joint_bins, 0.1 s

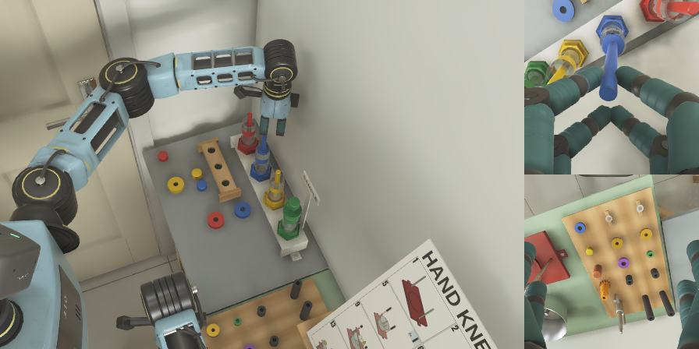R joints 92 13 -82 119 96 -97 17, 284 29 282, 0 0 -100, 0 100 0, 112, tips 19 -66 131, 19 66 131, -19 66 131, -19 -66 131. L joints 84 68 -76 70 -95 97 78, 502 509 256, 0 0 -100, 21 98 0, 6, tips 19 10 131, 19 -13 131, -19 -6 131, -19 5 131. Torso joints 742. Base. Camera 359 -248 1308, 9 51 -85, 100 -8 5

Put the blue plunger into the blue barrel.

128 128 128 128 128 128 128 255 128 128 128 128 128 128 128 128 128 128 128 128 123 128 127 127 128 122 128 0 128 128 128 128 128 128 128 128 128 128 128 128 128 128 128 128
